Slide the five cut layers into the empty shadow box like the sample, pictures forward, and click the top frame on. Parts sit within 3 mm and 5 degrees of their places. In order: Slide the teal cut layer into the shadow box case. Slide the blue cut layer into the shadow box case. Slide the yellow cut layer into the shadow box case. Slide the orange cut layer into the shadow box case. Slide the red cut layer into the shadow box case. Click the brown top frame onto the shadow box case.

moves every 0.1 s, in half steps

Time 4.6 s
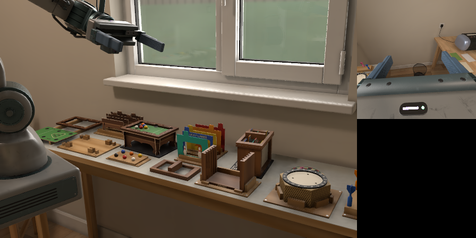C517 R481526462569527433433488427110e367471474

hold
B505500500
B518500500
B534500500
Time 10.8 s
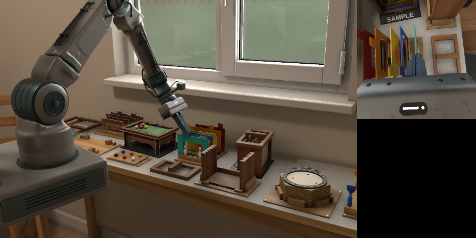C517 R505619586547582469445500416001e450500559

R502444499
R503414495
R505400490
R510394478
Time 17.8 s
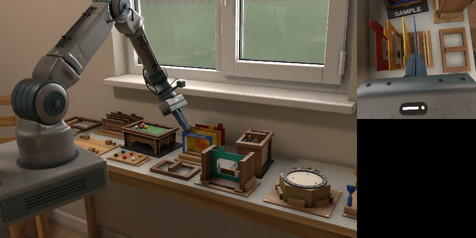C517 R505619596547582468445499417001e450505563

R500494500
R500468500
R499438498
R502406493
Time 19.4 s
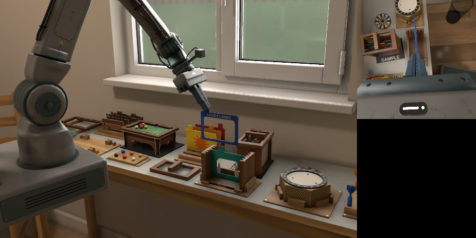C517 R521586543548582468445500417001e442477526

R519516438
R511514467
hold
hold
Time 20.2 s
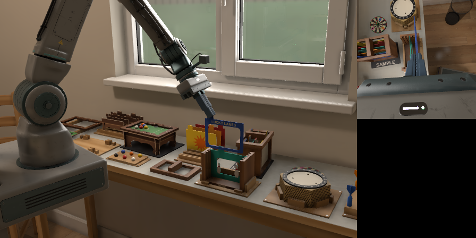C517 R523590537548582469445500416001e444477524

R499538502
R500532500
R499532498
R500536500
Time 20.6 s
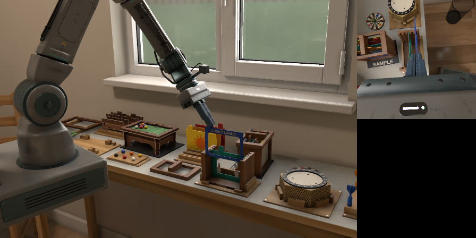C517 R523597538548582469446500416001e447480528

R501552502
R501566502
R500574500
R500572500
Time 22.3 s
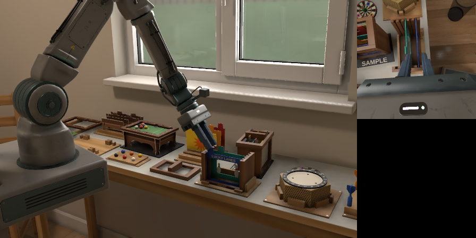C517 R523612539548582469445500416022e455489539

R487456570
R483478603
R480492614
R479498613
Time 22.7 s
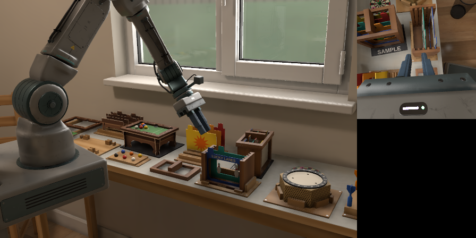C517 R519608559548582468445500416022e452488542

R479500613
R480500614
R478500615499500498500
R480502614
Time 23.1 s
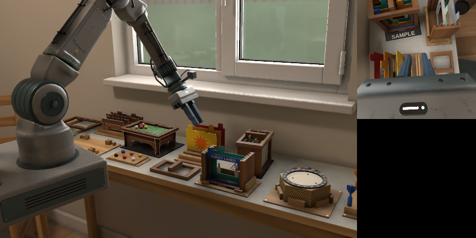C517 R515608579548582468445499416022e452494551

R479504613
R483510599
R487518575
R492520544
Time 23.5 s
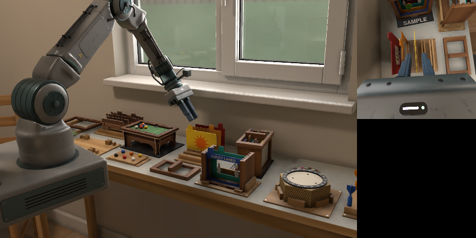C517 R511611600549581468446499416022e452503561

R497512518
hold
hold
R500500500
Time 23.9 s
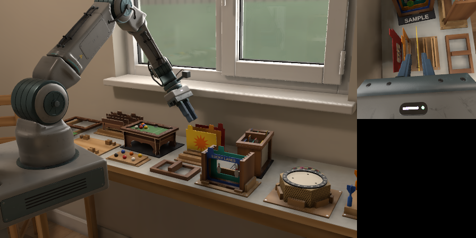C517 R511612601549581468446500416022e452505562

R495504504
R486514510
R484524511
R492532507
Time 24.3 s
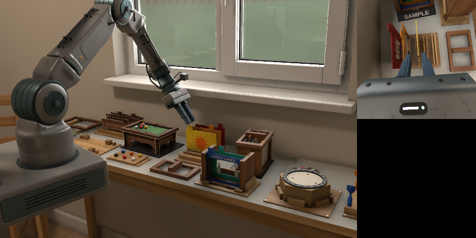C517 R509615603549581468446500416022e451506564

R502530499
R505522496
R503514497
hold
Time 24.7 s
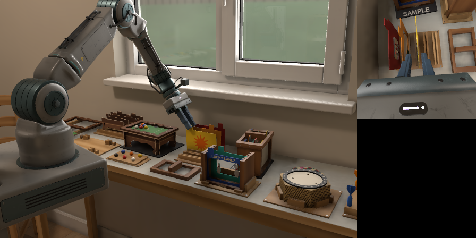C517 R509619603549581468446500416022e452509566

hold
hold
R500498500501500502478
hold
hold
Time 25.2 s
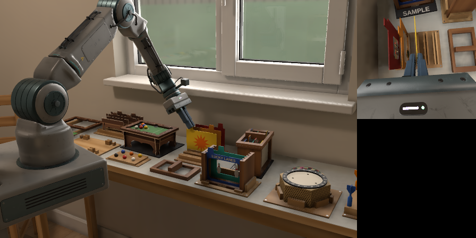C517 R509619603548582468445499416001e453509565

hold
R500484500
R500458500
R501426498
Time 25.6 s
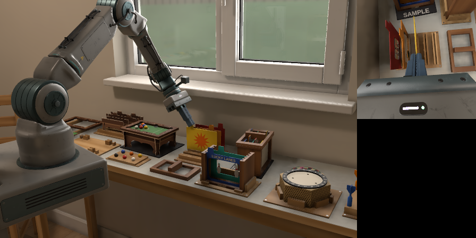C517 R510615603548582468446499416001e452507564

R503402491
R508392479
R515394464
R521410444
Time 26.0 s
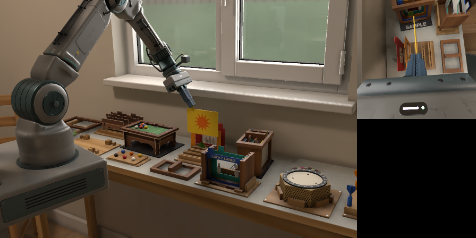C517 R511595599548582468446500416001e449495555

R531432422499502498500
R539458405
R542482396
R542496394
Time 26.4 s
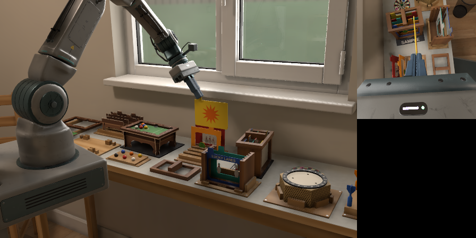C517 R518585581548581468445500416001e447486542

R541500392
R542500394
R542502394
R537508408
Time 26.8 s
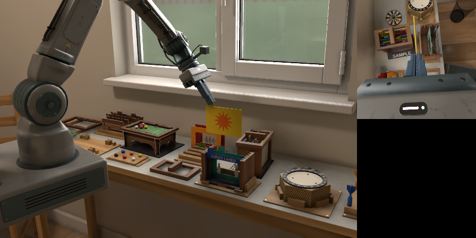C517 R527586559548582468445500417001e448482532

R527514429
R517516458
R507510481
hold
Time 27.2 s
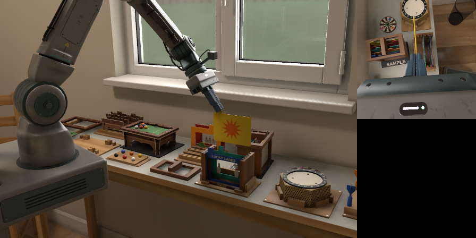C517 R531588549548582468445500417001e450481529

hold
hold
hold
R500516500
R500530500498500501500
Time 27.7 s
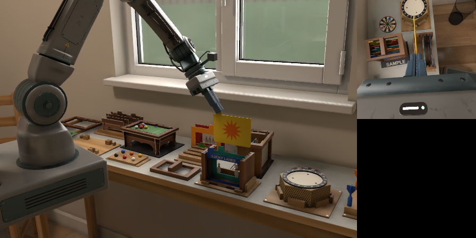C517 R531590549548582468445500417001e450482530

R500538500
R500534500
R500532500
R500536500
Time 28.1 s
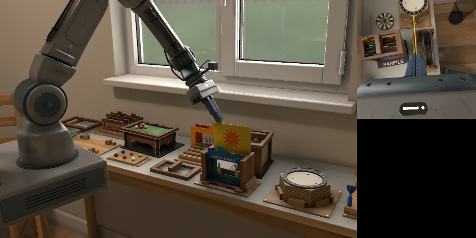C517 R531597549548581467445499417001e453485533

R500552500
R500566500
R500574500
R500572500
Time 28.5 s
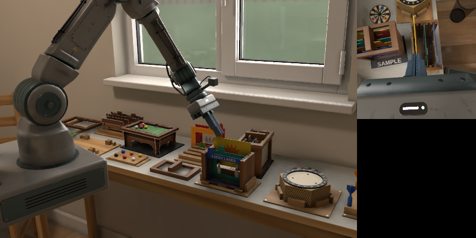C517 R531610549548581467445499417001e458491539

R500558500
R501540502
R500520500
hold
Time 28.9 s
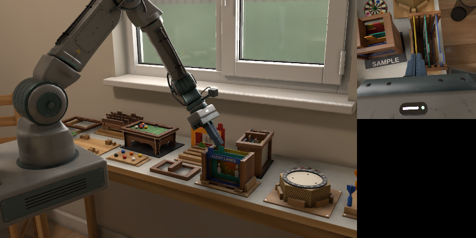C517 R531617549548581467445499417001e461496544

hold
hold
R500504500501500502521
hold
hold
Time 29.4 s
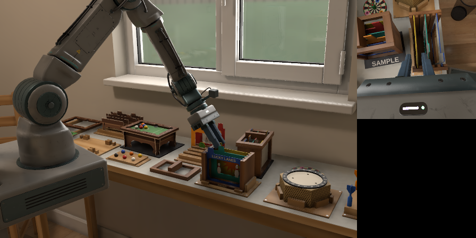C517 R531618549548582467445499417022e461496544

hold
R499484502
R498458507
R496446530
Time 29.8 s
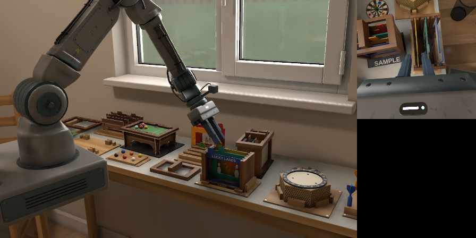C517 R531613550548582467445499417022e460494542

R493454569499500498500
R493476602
R490492615
R490498614
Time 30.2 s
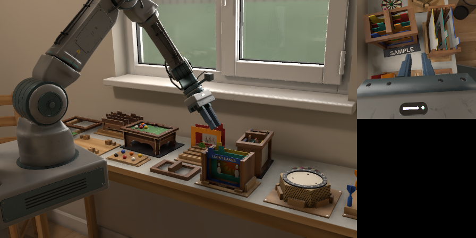C517 R529608570548581467445499417022e458495546

R490500614499498498500
R490502614
R490504614
R492510598
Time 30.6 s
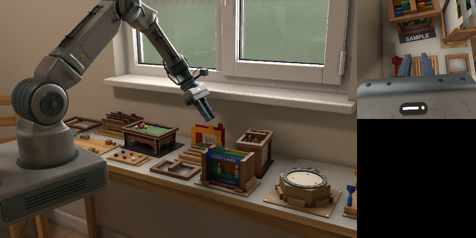C517 R527609593549581467445499416022e458504556

R493518575
R496518543
R499510517
hold
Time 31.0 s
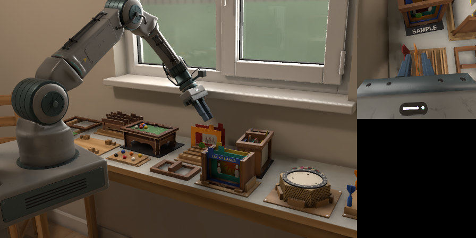C517 R526611601549581467446499416022e459510562

R500500500
hold
R504510499
R510530493500502500500
R514540492
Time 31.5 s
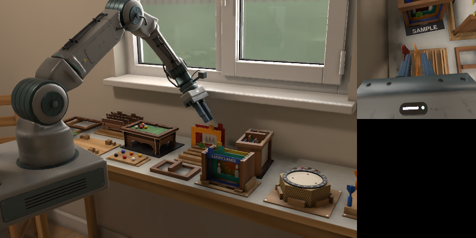C517 R527614601549581467445499416022e460512562

R512536492
R507522496
hold
hold
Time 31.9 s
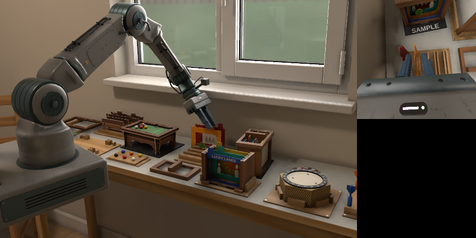C517 R529619600549581467445499417022e462515564

hold
R500500500500500500478
hold
hold
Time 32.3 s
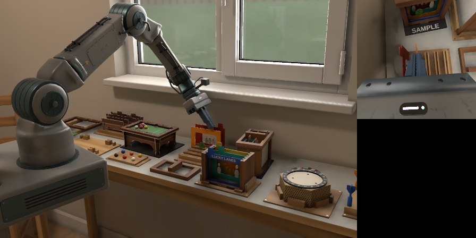C517 R529619600549581467445499417001e462515564

hold
R500484500
R500456500
R499424496
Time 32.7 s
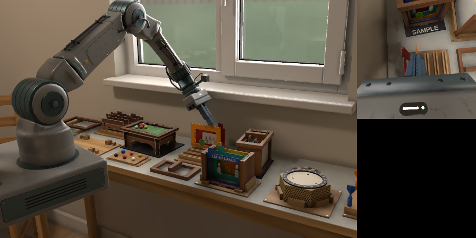C517 R529614600549581467445499417001e461513562

R502400491
R504392478
R507392460
R508410437
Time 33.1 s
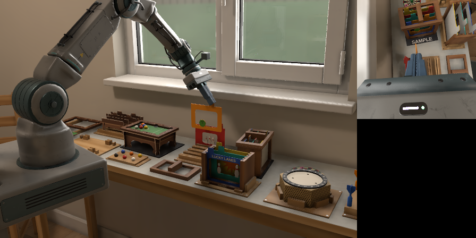C517 R529592594549581467445499416001e457501554

R512434415
R516462399
R520482390
R518494386
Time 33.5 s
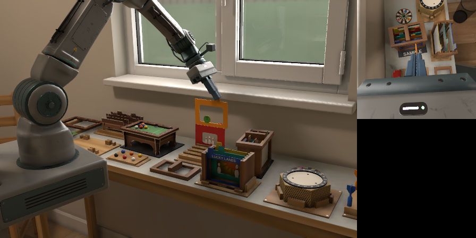C517 R533585574549581467445499417001e454490541

R518500384
R518500384
R518500386
R518500386
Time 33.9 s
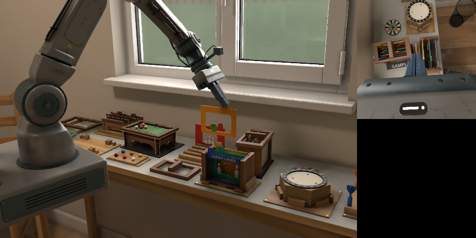C517 R537585550549581467445499417001e453483530

R517502387
R514508400
R511514426
R507516454
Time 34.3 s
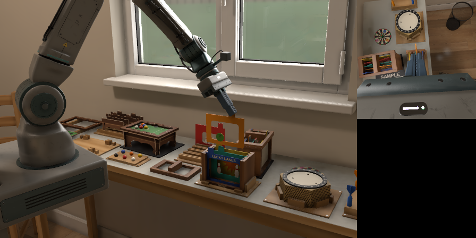C517 R540587532549581467445500417001e452481523

hold
R501502496
hold
hold
R502516499499500498500
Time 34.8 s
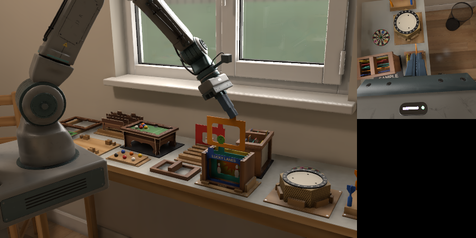C517 R540588531549581467445499417001e453481522

R502532501
R501538502
R501534502
R499534498
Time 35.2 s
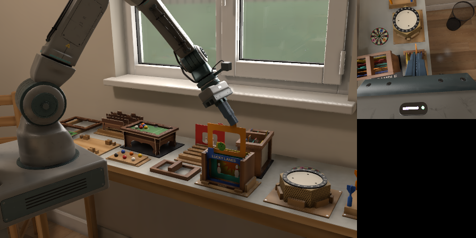C517 R540595531550580467445500417001e456483525

R500538500
R500552500
R501564502
R500574500
